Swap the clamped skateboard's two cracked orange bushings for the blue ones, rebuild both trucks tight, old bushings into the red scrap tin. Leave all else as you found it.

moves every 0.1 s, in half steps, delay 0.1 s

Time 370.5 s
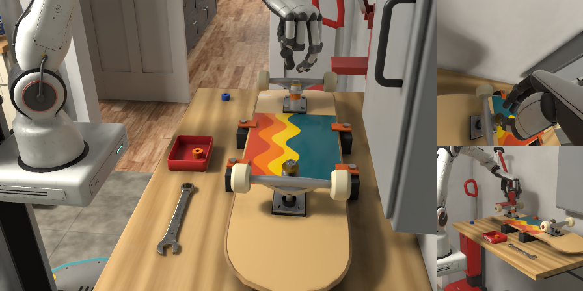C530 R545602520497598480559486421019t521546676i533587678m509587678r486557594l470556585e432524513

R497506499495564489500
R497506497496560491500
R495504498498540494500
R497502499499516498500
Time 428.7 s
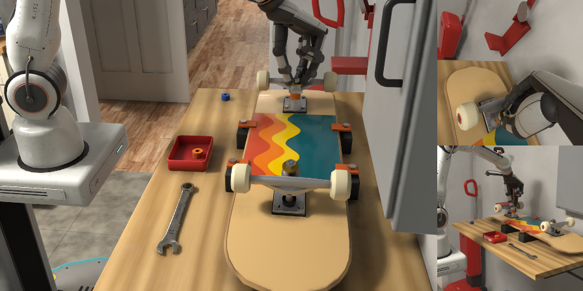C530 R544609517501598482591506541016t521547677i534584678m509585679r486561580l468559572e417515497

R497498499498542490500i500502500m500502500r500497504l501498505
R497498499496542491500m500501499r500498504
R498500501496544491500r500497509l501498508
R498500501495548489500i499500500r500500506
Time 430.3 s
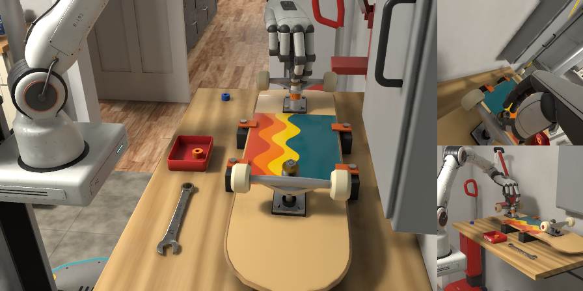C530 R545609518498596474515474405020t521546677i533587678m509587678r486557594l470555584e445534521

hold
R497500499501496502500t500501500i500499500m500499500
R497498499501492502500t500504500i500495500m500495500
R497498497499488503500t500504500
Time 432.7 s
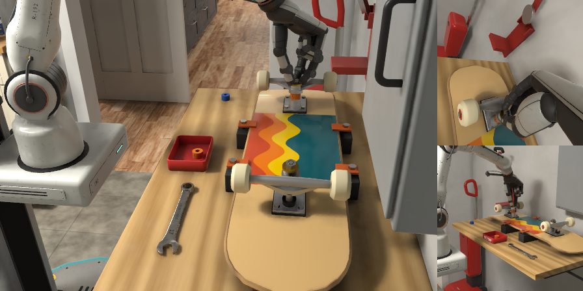C530 R544610517502598481582509557007t522553676i534579677m508582678r486561580l469559572e420516497

R500496500504480505500t501519494
Rt501521493m500489495
hold
hold
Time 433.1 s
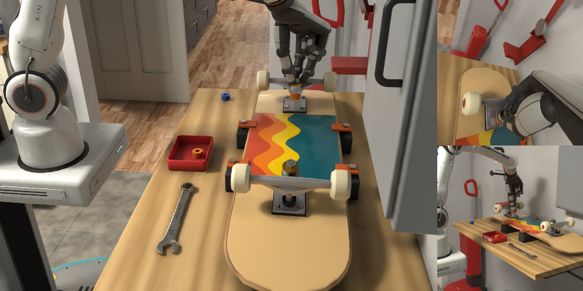C530 R544610517502598483573511568007t521552676i533579677m508582678r486561580l469559572e422517496

Rt501520493m500490495
R499496498501504502500t501511496i499496498m500494497
R499496498500506500500t500501500i500499500m500499500
R499496498499510498500t500499500i500501500m500501500
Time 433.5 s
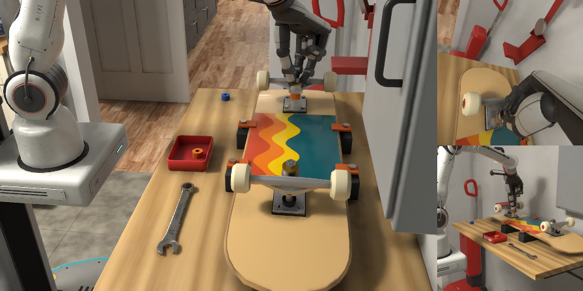C530 R544610517501599483574511566008t521551676i534579677m509583678r486561580l469559572e422517496

R499496498499514498500t500499500i500502500m500502500
R499496498500522496500t500499500i500502500m500503500
R497498499499534492500t500498500i500502500m500503500
R496498500496540491500t500498500i499502500
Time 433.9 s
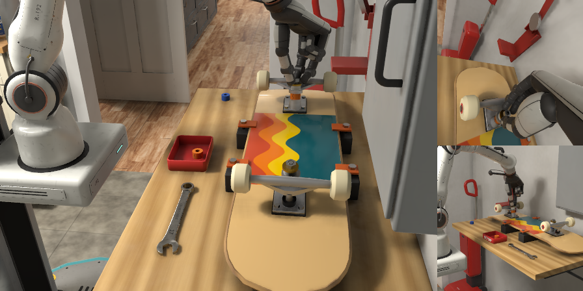C530 R545609517501599483583509555014t521549676i534583678m509585678r486561580l469559572e419516497

R496498500496542491500
R496498500498542490500
R496500500498542490500
R497498499496540491500
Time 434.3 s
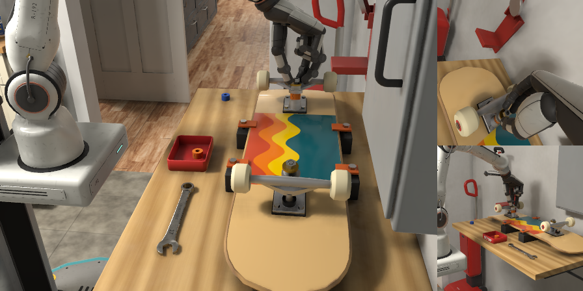C530 R544609518502598482596503527017t521547676i533584678m509586678r486561580l469559572e415515498

R498498501496542491500r501500500l499500500
R498500501496548491500i501501500r501498506l499499502
R497500499496552491500t500499500i501502500m500501500r500498505l501497508
R497500499495556489500l501499506
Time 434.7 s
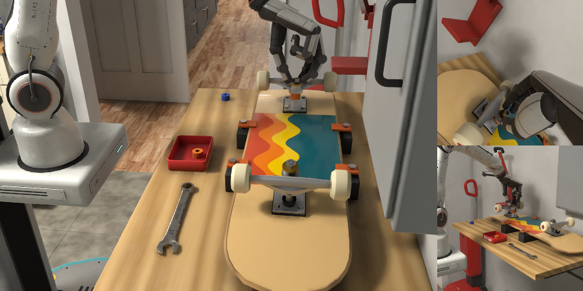C530 R544609518502598480600498498017t521547676i533584678m509586678r487560581l468559573e414515500

R497498499494566485500i500502500r500497505l502497505
R498500501494574485500r500496505l501498504
R501500502494578485500r500497505l501498504
R500500500494578485500r500500503
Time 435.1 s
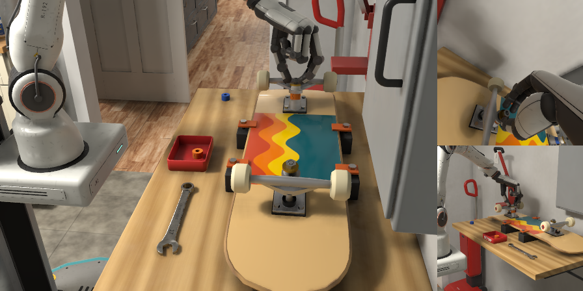C530 R544609518502597478587488453019t521546676i534587678m509587678r487556588l470555581e421517506

R498500501494576485500l501500502
R498502501494578487500t501500500r499501502l500501502
R498502501496580486500r499501502
R497504499497568488500
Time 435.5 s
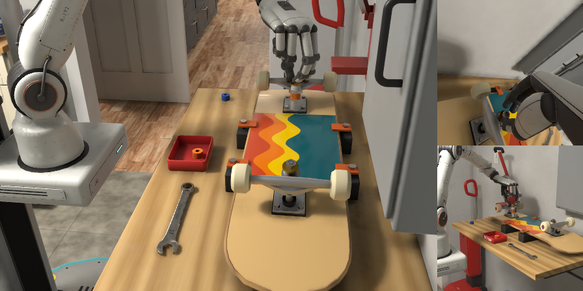C530 R545609518500597475544478413020t521546677i534587678m509587678r486556592l470555584e436526516

R496502500498538494500r500501501
R496502500498512501500
hold
hold
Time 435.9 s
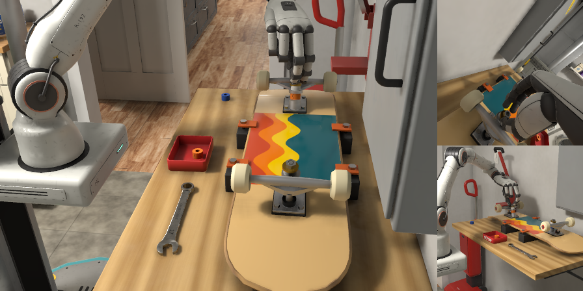C530 R545609518498597474514475404020t521546676i534587678m509587678r486557593l469555585e445534521

hold
R498498496501496502500m500499500
R498498496501492502500t500504500i500496500m500495500
R497498497501488502500
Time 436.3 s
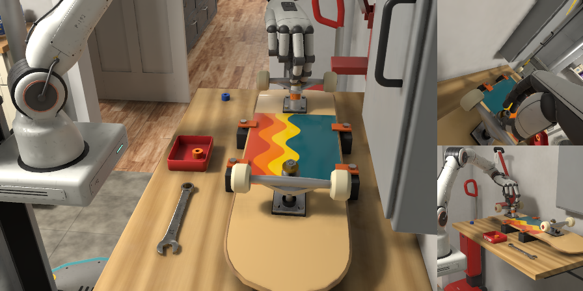C530 R545609518497597474516475405019t522546676i534587678m509587678r486557594l469555585e445534521

R496498500500480504500t500504500i500496500m500495500
R497496497501458508500t500499500i500496500m500497500
R496498495504436514500t500506498i499499499m500498498
R493498494504426514500t501519494i498494498m500492496r500501497l501501497
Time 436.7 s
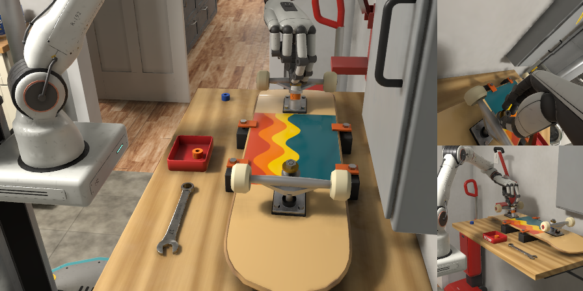C530 R545609518498596474540477411012t522548677i534581678m509582678r486557594l469555585e436527516

R494498496504422514500t502531489i498489496m499488494r500500496l501501496
R496496495504422514500t502533487i498487495m499486493r500500496
R498496494506424515500i498486495m499484493r500500496l501501496
R499496494506426513500t501529488i497487495m500486493r500500496
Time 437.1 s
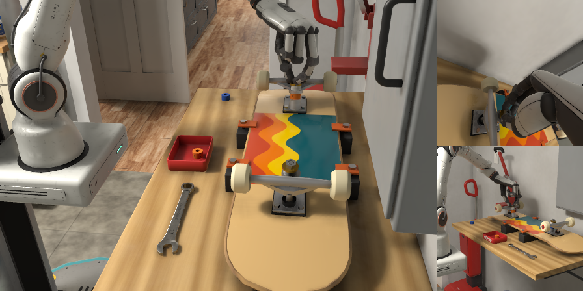C530 R544610518500597475584486447007t523553676i534581677m508581677r486557589l470557581e422518507

R500496496506428513500t501527489m500487494r500501496l501501497
R500498496505438511500t500525490i497488495m501489495r500501496l500501497
R501498497507448510500t500524491m501490495r500501496l500501497
R499498498506452508500t500522492i497489496r499501496l500501497
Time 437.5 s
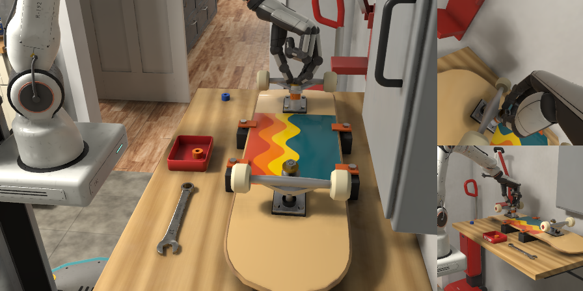C530 R544610518501597477599496489006t523553676i534581677m507580677r486558585l470558577e416515501

R499498498505464507500t499521492m500490495l500501497
R499498498505484502500i497490496m500490495r499502498l500501497
Rt499520493r500502498
hold
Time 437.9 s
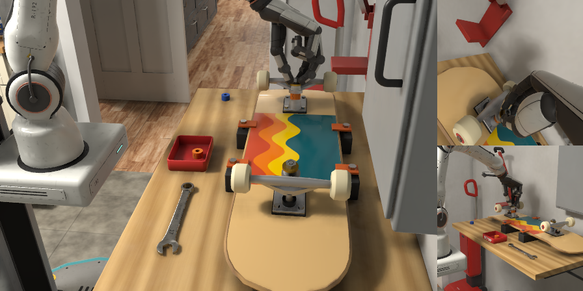C530 R544610517502598479599501515007t523552676i534581677m508581678r486559581l469559573e414515499

Rt500521493r500502499
Rt500511497i499495499m500495498r500501500
Rt500501500i500501500m500500501r500499501
Rt500499500i500501500m500501500
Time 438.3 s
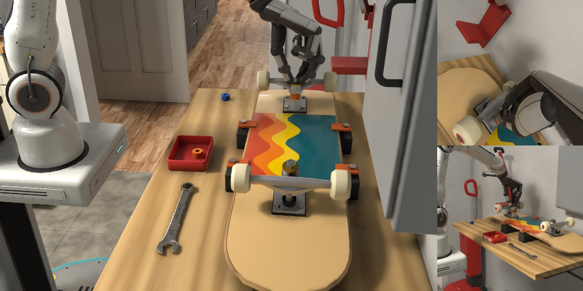C530 R544609518503598480599500514008t522551676i534581677m508581678r486561580l469560572e414515499

R499498498t500499500i500502500m500502500
Rt500499499i500502500m500503499
Rt500498499i500503500m500503500
Rt500496500i500505500m500505500r500499503l501497503
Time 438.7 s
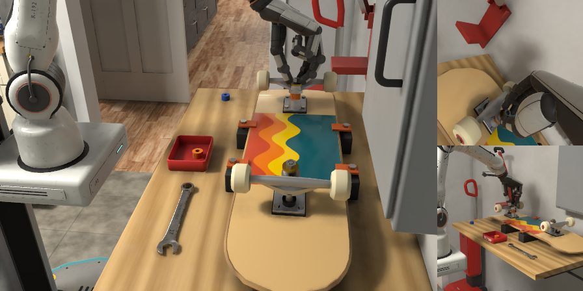C530 R544609518502598480599501514013t522549676i534583677m508584678r486560580l469560572e414515499

Rt500495500m501504500r500498509l501497507
Rt499497501i500502501m501503500l500498505
Ri500501501r500499504l500499503
R498488501r500500503l500500502
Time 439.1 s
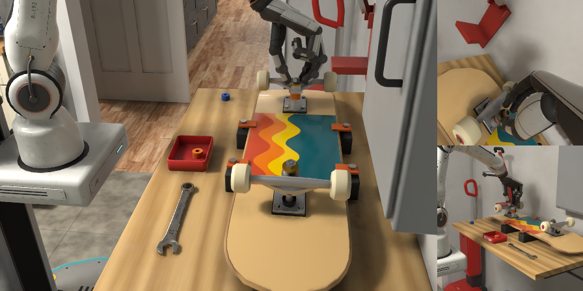C530 R544609518502598480599501514022t522544676i534588678m509588678r486558588l469557578e414515499

R498472505r500500503l501500502
R499458507l501500502
R499454507r500500503l500500502
R500464504l500500502
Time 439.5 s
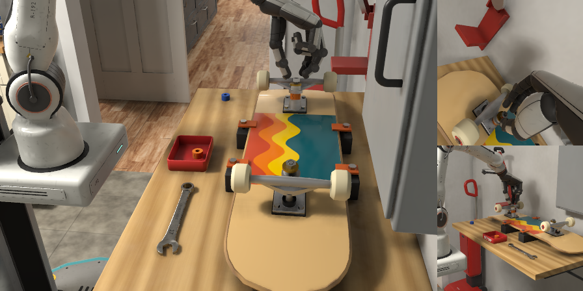C530 R544605519502598480599500514022t521544677i534588678m509588678r486557591l470556580e413514499

R499480503l500500502
Rl501500502
hold
Rl500499502
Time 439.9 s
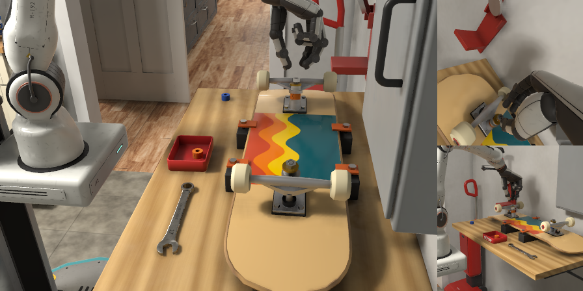C530 R545600520502598480599501514022t521544677i534588678m509588678r486557593l470556584e412514499

Rt500498500i500503501
Rt499486503i498518504m499490492l500500501
Rt499465503i498539503m498474466
Rt500453500i490544499m499473442
Rt501460497i491538495m501489446
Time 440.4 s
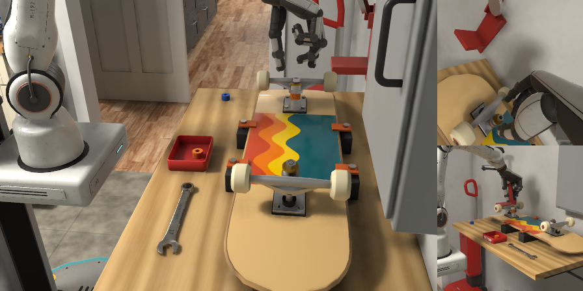C530 R545600520502598480599501514062t520510680i530627682m507561640r486557593l470556585e412514499

Rt501474495i492522495m502498470
Ri496510497m501500490
Rm500501494
hold
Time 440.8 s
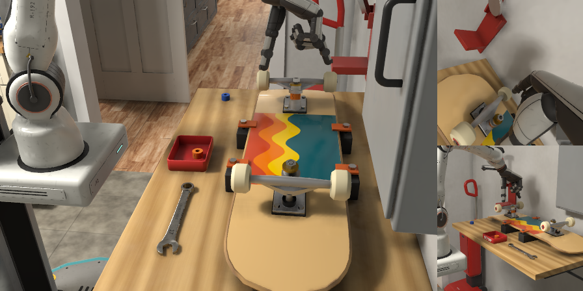C530 R545600520502598480599500514098t521485675i522648676m509561608r486557593l470556585e412514499

R498500496500506500500t500509501i499495501
R498504496499518498500t500515502i500489502
R499506498500528496500t500515501i500488501
R497506499499532494500t500511500i500487500
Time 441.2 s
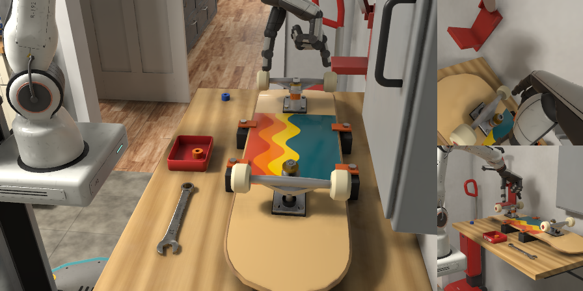C530 R545601519501598480600500505083t521497677i521639678m509562606r486557593l470556585e413514499

R499506498498532494500t500510500i500488500
R499506498498532494500t500511500i500488500
R499506498498532494500t500511500i500487500
R499504498498532494500t500509500i500488500
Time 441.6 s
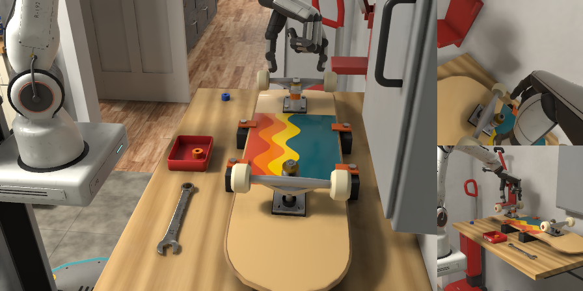C530 R545603519501598480597495478058t521512677i521621678m509562606r486557593l470556585e416515502

R499504498498532496500t500508499i500488492
R499506498498530496500t500508494i501488484
R498506496498530494500t500509487i502489481
R498506496498532496500t501508484i502490487
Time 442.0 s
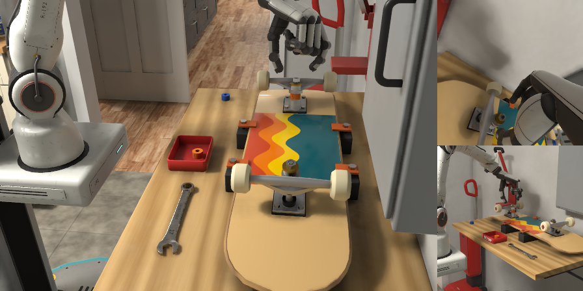C530 R545604519500598479589491456036t522525670i523603662m509562606r486557593l470556585e420517505

R499506498498532496500t500503492i502490495
R499506498498532496500t501505490i501491499
R499506498498530496500t502510493
R498506496498530496500t502511495i500495500
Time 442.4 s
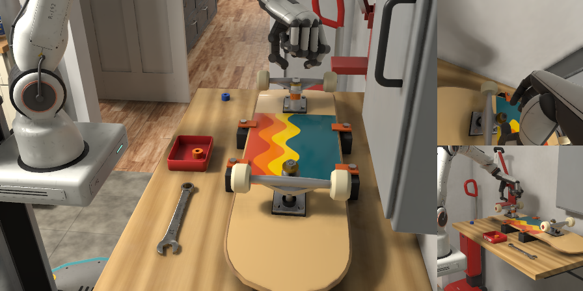C530 R545605519498598479578488438025t523531658i525592657m509562606r486557593l470556585e425519508

R498506496498532496500t501509499
R498506496498530496500t500506500
R499508498500528496500t500502499
R498510496498522496500t500502499
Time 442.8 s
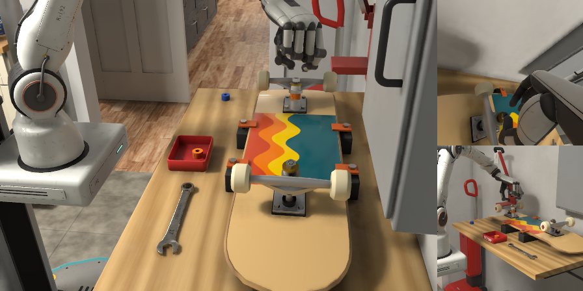C530 R546607518497598480559485420012t524542655i525590657m509562605r486557593l470556585e432523513

R498512494499514498500t500499500
R498516494t501501499i501496498m500500499r500500499l501500499
R497518493t500501500i500499499m501500500r499500500l501500500
R495518493t500503500i500497499m500500499
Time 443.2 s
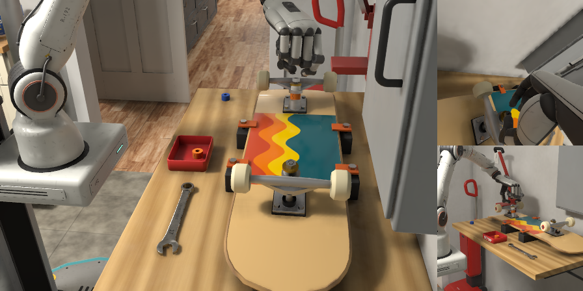C530 R546610518496598480553485417010t524543654i525588656m509562605r486557593l470556584e435525514

R496512495t500502501i500501501m500500501r500500501
hold
R497500499
hold
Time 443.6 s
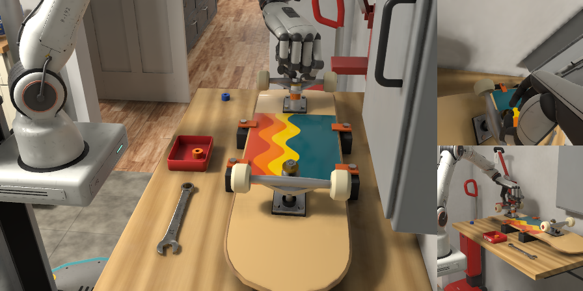C530 R545613517496598480553485417008t524545655i525588657m509562606r486557594l470556585e435525514

hold
Rt500505500i500495500
hold
Ri500494500
Rt500498500i501494500
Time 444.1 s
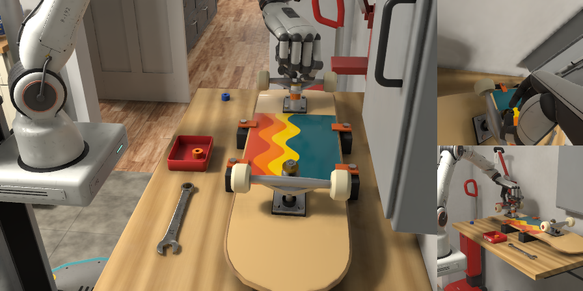C530 R545613517496598480554485417003t524549655i525584657m509562606r486557594l470556585e435525514

Ri501494500
Rt500501499i500498498m500500499r500500499
R497498499t501506497i501496496m500500496r500500496l500500497
Rt501509496i501493495m500499495l501500496
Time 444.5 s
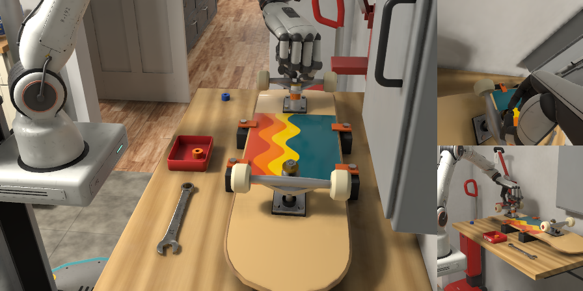C530 R545613517496598480553485417002t524548655i526581657m509562605r486557593l470556585e435525514

R497498499500498500500m500500495r500500496
R497498499501492502500t501509497i502491496m500500495r500500496l501501496
R497498499500476504500m500500496r500500496
R497498499501458508500m500500496r500501496l500501497
